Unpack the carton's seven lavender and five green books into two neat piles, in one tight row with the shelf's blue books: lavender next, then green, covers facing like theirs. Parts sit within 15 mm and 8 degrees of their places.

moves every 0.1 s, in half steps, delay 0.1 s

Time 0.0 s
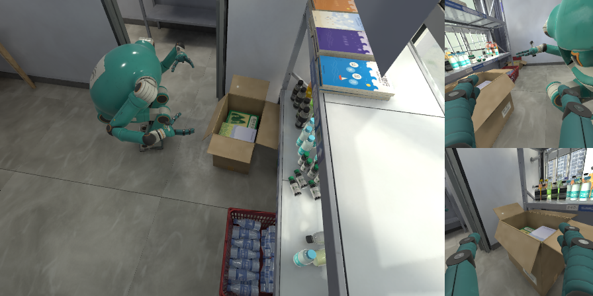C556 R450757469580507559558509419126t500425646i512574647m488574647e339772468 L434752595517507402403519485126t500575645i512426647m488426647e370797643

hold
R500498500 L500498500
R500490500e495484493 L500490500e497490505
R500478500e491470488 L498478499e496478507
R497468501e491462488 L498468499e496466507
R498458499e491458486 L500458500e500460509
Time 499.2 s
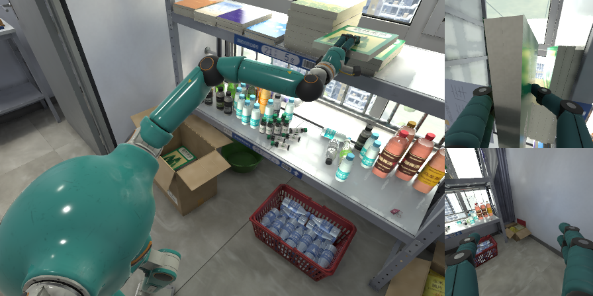C542 R475679238596508526525509404126t500425646i512574647m488574647e358692263 L599577451567477571516597516014t500527645i512495646m488496646e492595441

L546520548
L542522541
L535524533500500500500
L526524524498500502500
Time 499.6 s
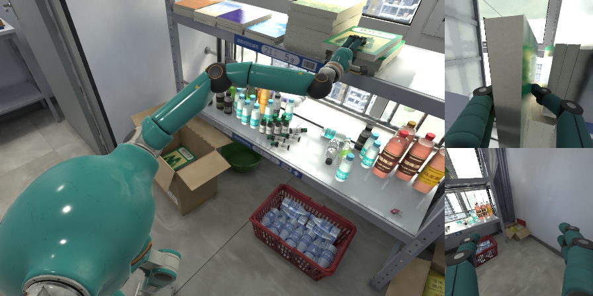C542 R475679238596508526525509404126t500425646i512574647m488574647e358692263 L610582463567477571516597517014t500527645i512495646m488496646e498600438

L517524515496502504500
L509524509496502504500
L504522506496500504500
L502514504
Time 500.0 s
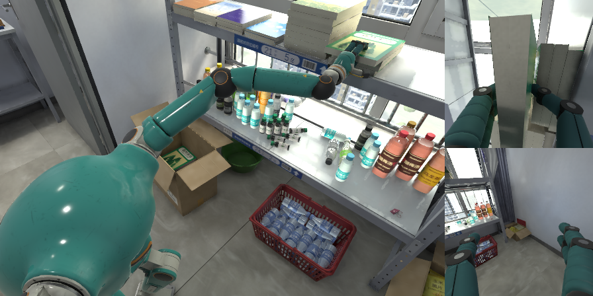C542 R475679238596508526525509404126t500425646i512574647m488574647e358691263 L614589467568482571513598513014t500527645i512496645m488496645e500603436

hold
hold
L502500500
hold
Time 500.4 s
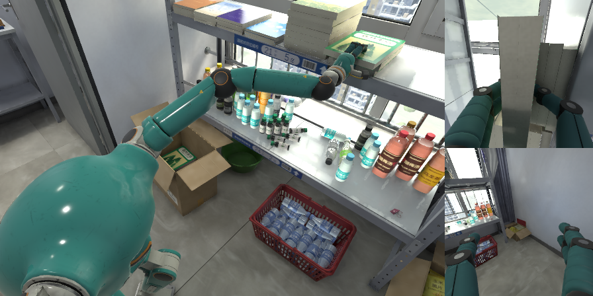C542 R475679238596508526525509404126t500425646i512574647m488574647e358692263 L614590467568482571512598513014t500527645i512495645m488496646e501603436

L500500500502500498500
hold
L500498500i500520488m500522486
hold
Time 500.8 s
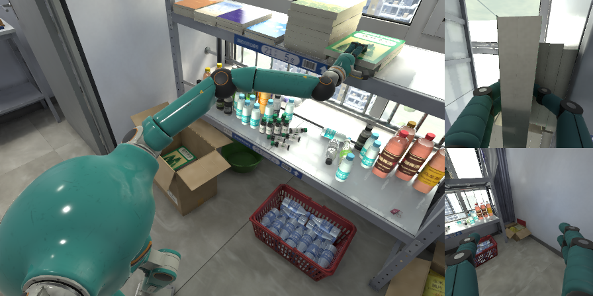C542 R475679238596508526525509404126t500425646i512574647m488574647e358692263 L614590467568482571512598514014t500527645i512495645m488496645e501603436

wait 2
Lt500473490i500519489m500521488
L500502500498500500500t500487497i500509496m500510495
L500506500t500501500i500500501m500500501
L500508500498500500500t500502500i500499500m500499500
Lt500503499i500498499m500498499
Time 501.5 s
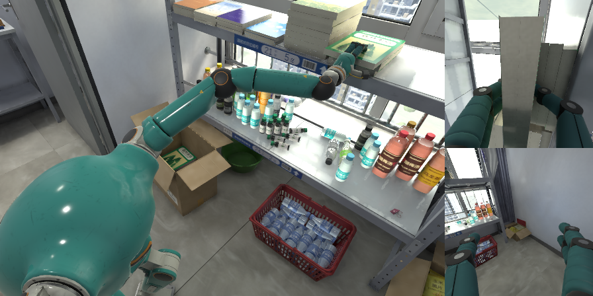C542 R475679238596508526525509404126t500425646i512574647m488574647e358692263 L614590467568482571512598513016t500528646i512494646m488494646e501603436

Lt500504500i500497499m500498499
Lt500508500i500487499m500487499
Lt500515500i500475499m500475499
Lt500515500i500471500m500470499
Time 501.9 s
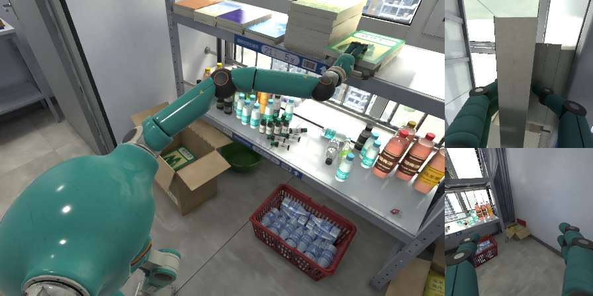C542 R475679238596508526525509404126t500425646i512574647m488574647e358692263 L614590467568483571512599512027t500532645i512489646m488489646e501603436

Lt500508500i500480501m500479501
Lt500501500i500491501m500491501
Lt500496500
Lt500494500
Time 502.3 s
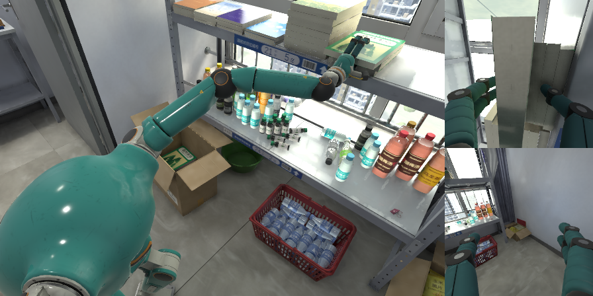C542 R475679238596508526525509404126t500425646i512574647m488574647e358692263 L614591467568483572512599512066t500545645i512462647m488462646e501603436

hold
hold
Lt500499500
L498502498
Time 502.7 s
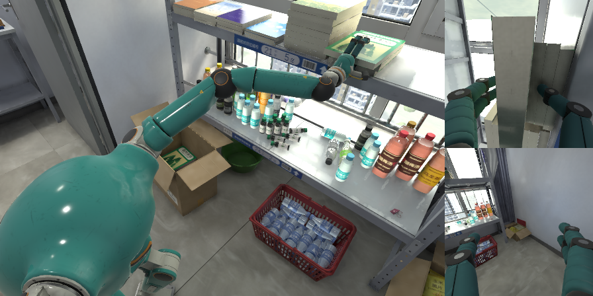C542 R475679238596508526525509404126t500425646i512574647m488574647e358692263 L614591467568483572512599512060t500539646i512462647m488462647e501603436

L491506493
L483508485498500502500
L472508472495500506500
L460506459491500509500
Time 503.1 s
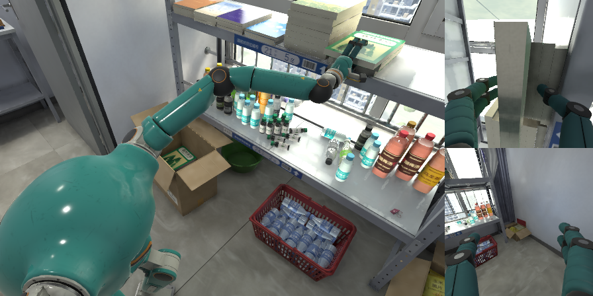C542 R475679238596508526525509404126t500425646i512574647m488574647e358692263 L611592465568485572511599511060t500539646i512462647m488462647e499602438

L452502452487500511500
L449496448485498515500
L449488448485498515500
L454484452487498511500
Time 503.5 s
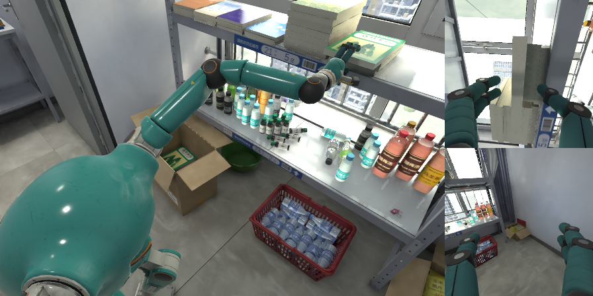C542 R475679238596508526525509404126t500425646i512574647m488574647e358692263 L601592453569498572501600501060t500539646i512462647m488462647e494597442

L467488469475498490500
L487496487454498458500
L500500498439498437500
L502502500432496427500
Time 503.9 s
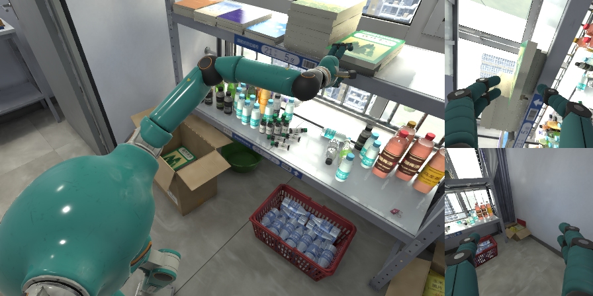C542 R475679238596508526525509404126t500425646i512574647m488574647e358692263 L595590448569505572519595475060t500539646i512462647m488462647e491595443

L500500500430496426500
L500500500429496424500
L500500500436496429500
L502502500445496440500
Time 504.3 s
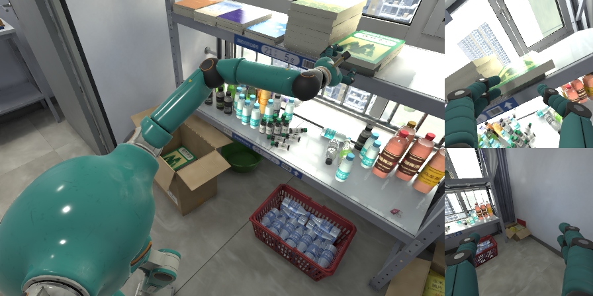C542 R475679238596508526525509404126t500425646i512574647m488574647e358692263 L595590448569505572563546437060t500539646i512462647m488462647e492598444

L506500505463498461500
L515500515485500483500
L524500524
L531500532
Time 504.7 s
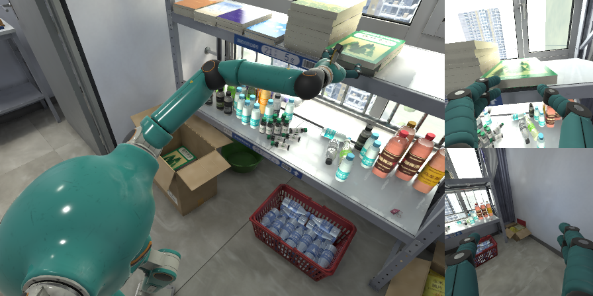C542 R475679238596508526525509404126t500425646i512574647m488574647e358692263 L599590451569505572571515431060t500539646i512462647m488462647e494600444

L535500535
L537500539
L540500541
L540500541
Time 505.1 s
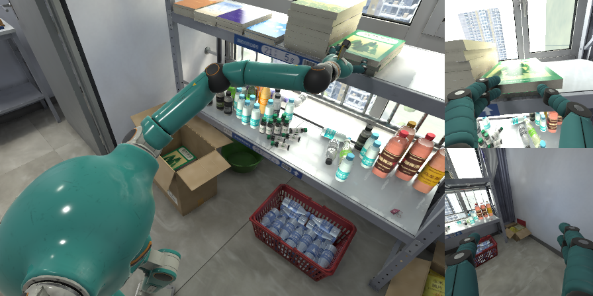C542 R475679238596508526525509404126t500425646i512574647m488574647e358692263 L605590458569505573571515432060t500539646i512462647m488462647e496601441

L535500537
L531500532
L526500526
L524498522e520520480
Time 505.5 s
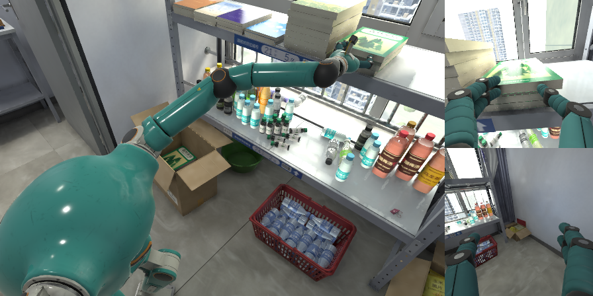C542 R475679238596508526525509404126t500425646i512574647m488574647e358692263 L613590466569505573571515432060t500539646i512462647m488462647e500603436

L517500517e519522486
hold
L487498485
L458496459
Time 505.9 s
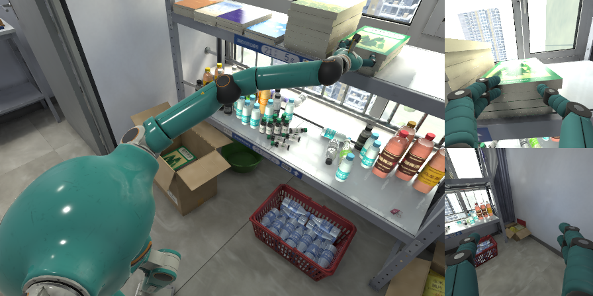C542 R475679238596508526525509404126t500425646i512574647m488574647e358692263 L615590468569505573571515432060t500539646i512462647m488462647e504606433

L443500443498502500500
L441508439498504502500
L451518446501508506500
L467526461505510510500
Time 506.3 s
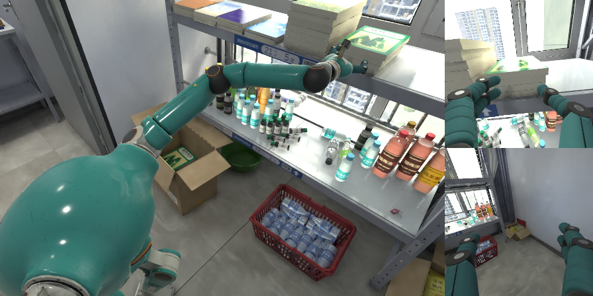C542 R475679238596508526525509404126t500425646i512574647m488574647e358692263 L604591456571506570569516429060t500539646i512462647m488462647e497603443

L482524477505508510500
L493512491
hold
L500500500
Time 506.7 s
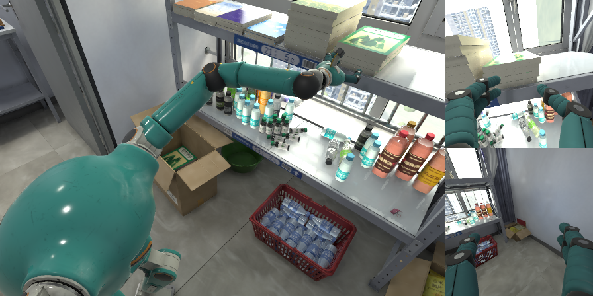C542 R475679238596508526525509404126t500425646i512574647m488574647e358692263 L600594451574507567565521427060t500539646i512462647m488462647e493603448

hold
L496508494502504504500
L489520483507508509500
L482530477507512511500
L484536475507516513500
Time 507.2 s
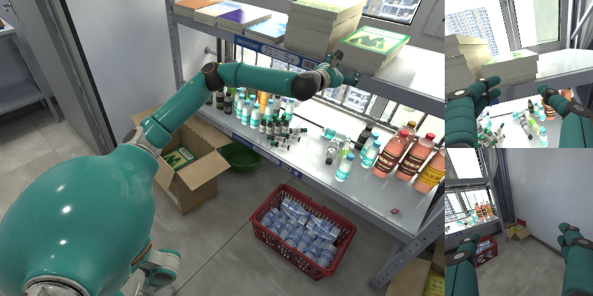C542 R475679238596508526525509404126t500425646i512574647m488574647e358692263 L599596450575508565562525425060t500539646i512462647m488462647e492604449

L486540477509516515500
L486542475509518515500
L486542475509518513500
L484540477509516513500
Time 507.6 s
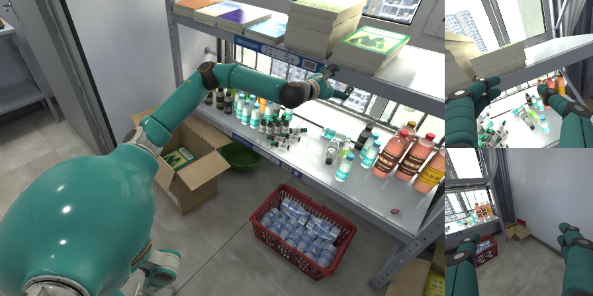C542 R475679238596508526525509404126t500425646i512574647m488574647e358692263 L596605444582513556549536420060t500539646i512462647m488462647e489606455

L486540477509518513500
L486540475509518513500
L486542475511518513500
L486542475511518511500
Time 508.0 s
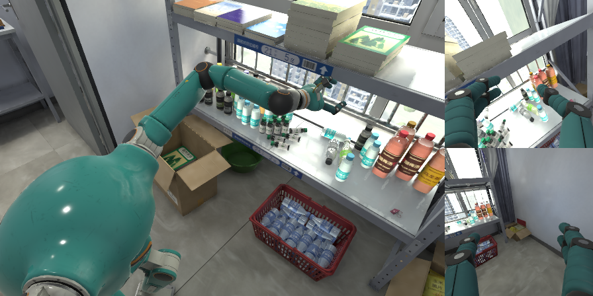C542 R475679238596508526525509404126t500425646i512574647m488574647e358692263 L592614438587517546534546418060t500539646i512462647m488462647e485608460

L486540477511518511500
L486540477511518511500
L486540477511518511500
L484542477513518511500
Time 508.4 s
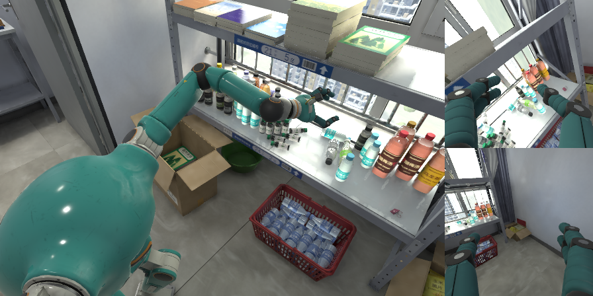C542 R475679238596508526525509404126t500425646i512574647m488574647e358692263 L589623432591521535518555419060t500539646i512462647m488462647e482611463

L486540475513520511500
L486540475513520511500
L486542475513520511500
L486540475513520509500
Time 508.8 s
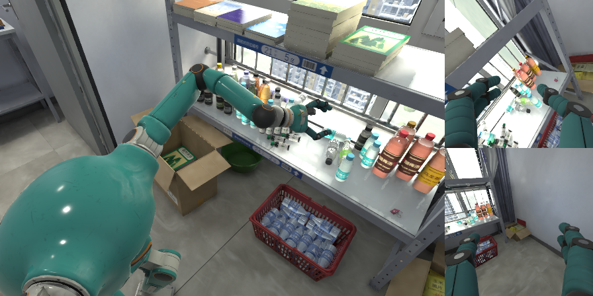C542 R475679238596508526525509404126t500425646i512574647m488574647e358692263 L586632426594525524502564423060t500539646i512462647m488462647e480613466

L486540477513520507500
L486540477513520509500
L486540475513520509500
L486540475515520507500
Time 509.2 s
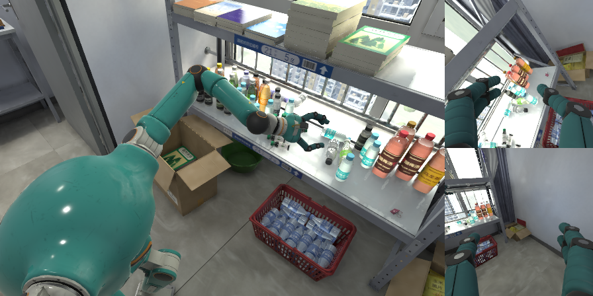C542 R475679238596508526525509404126t500425646i512574647m488574647e358692263 L583641421595529512487571431060t500539646i512462647m488462647e478615468

L486542477515520507500
L486540475513520507500
L486538475515520507500
L486540475514520505500
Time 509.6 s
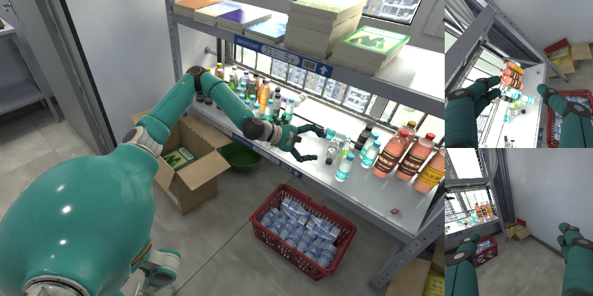C542 R475679238596508526525509404126t500425646i512574647m488574647e358692263 L580650415594534501473577442060t500539646i512462647m488462647e477617469

L486540477514522505500
L486542477514522505500
L486540475514520505500
L486540475514520505500
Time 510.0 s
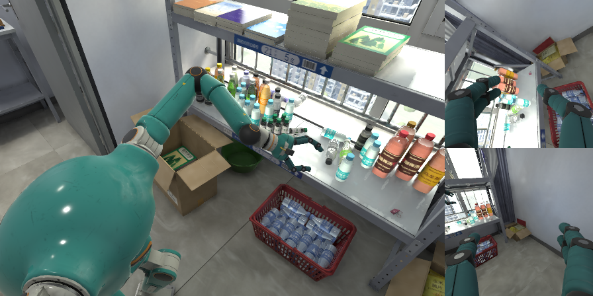C542 R475679238596508526525509404126t500425646i512574647m488574647e358692263 L576659409592537490462582456060t500539646i512462647m488462647e476618470

L486540475514522503500
L486540475514522503500
L486540475514522503500
L486540475514522503500
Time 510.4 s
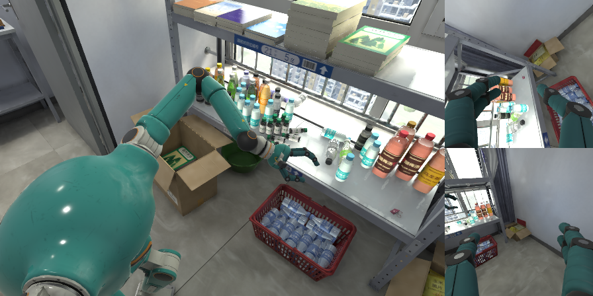C542 R475679238596508526525509404126t500425646i512574647m488574647e358692263 L573668403589541480454585472060t500539646i512462647m488462647e478618469

L486542475514522503500
L488540475514522501500
L488540477514522501500e512506495
L486540477514524501500
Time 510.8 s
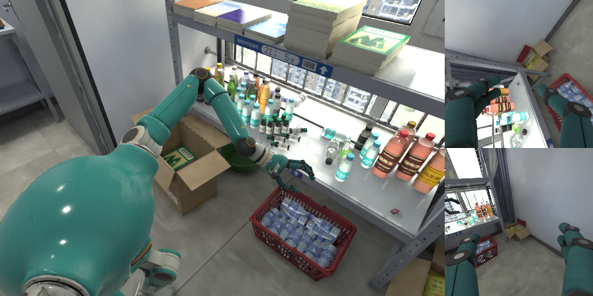C542 R475679238596508526525509404126t500425646i512574647m488574647e358692263 L570677397584545470450586490060t500539646i512462647m488462647e480618468

L486540475516524501500
L488538473516522501500
L486540475514522499500
L486540475514524499500
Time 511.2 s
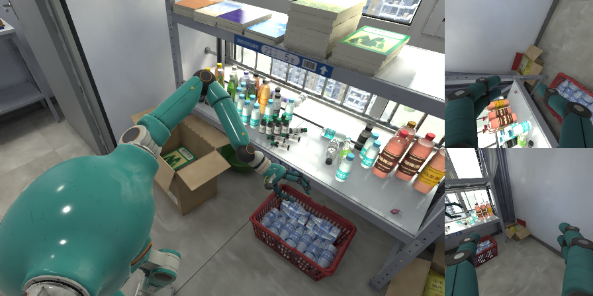C542 R475679238596508526525509404126t500425646i512574647m488574647e358692263 L567686392578550462450586509060t500539646i512462647m488462647e484618465

L486540477514524499500
L488538475514524499500
L490530481510518499500
L495514490
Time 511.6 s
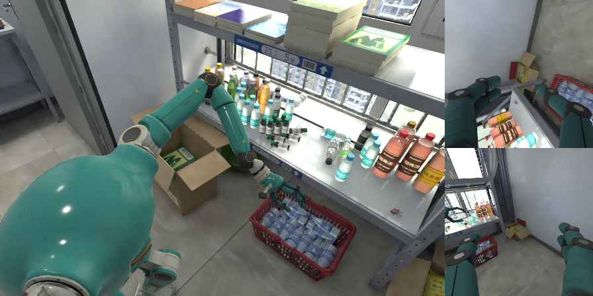C542 R475679238596508526525509404126t500425646i512574647m488574647e358692263 L564695386571553454454585528060t500539646i512462647m488462647e488619462

hold
hold
L500500500 B499501501
B497504503
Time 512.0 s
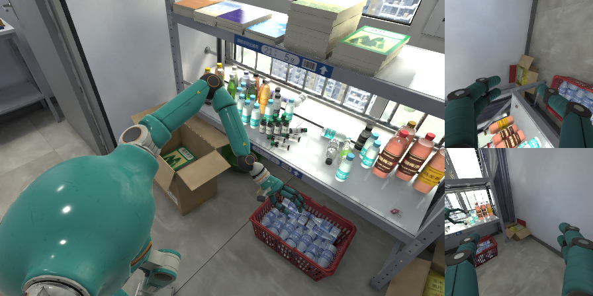C542 R475679238596508526525509404126t500425646i512574647m488574647e358692263 L563697385569554452456584531060t500539646i512462647m488462647e489620461

B495508507
B492512510
B488516514
B485520517
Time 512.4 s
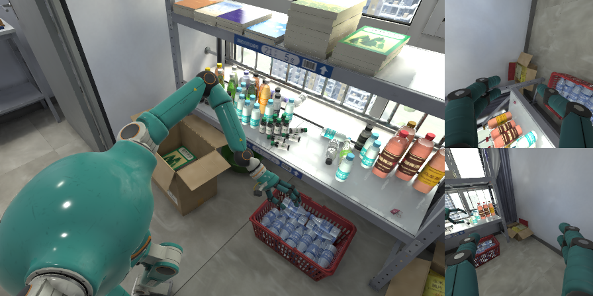C542 R475680244596508528527509404126t500425646i512574647m488574647e358692266 L560697393570554454455584529060t500539646i512462647m488462647e485620466

B483524520
B481527522
B479529525
B477531527
